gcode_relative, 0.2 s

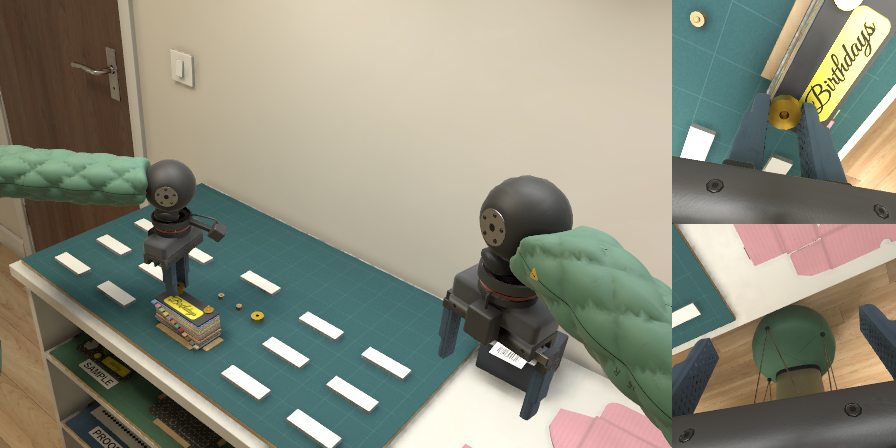R 651 -85 1090, 0 0 -100, 0 -100 0, 110. L 568 527 884, 0 0 -100, -90 -43 0, 23. Camera 144 -369 1606, 58 64 -51, 77 -64 6

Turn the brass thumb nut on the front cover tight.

T2 G91 G1 X0.8 Y0.1 Z0.1 A0.0 B-0.1 C-10.5 S18.6
